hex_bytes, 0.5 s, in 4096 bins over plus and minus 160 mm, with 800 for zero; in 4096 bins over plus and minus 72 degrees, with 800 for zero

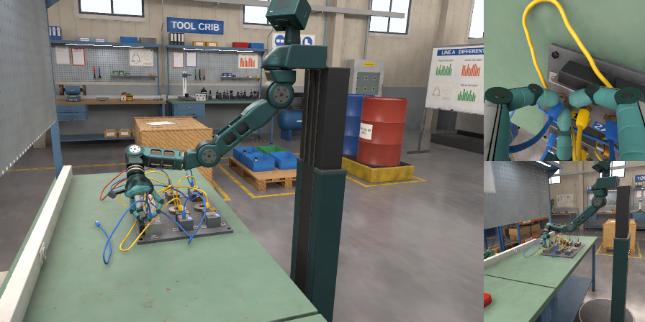R -305 502 1169, 33 91 -25, 2 25 97, 16, tips 0 -17 137, 14 8 136, -14 8 137. Base. Camera 1414, 1 24 97, 100 -2 0

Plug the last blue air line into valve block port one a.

7C87DD7CB6C698C816E2B8007FE7F47EC7FD7FE800800800800800800
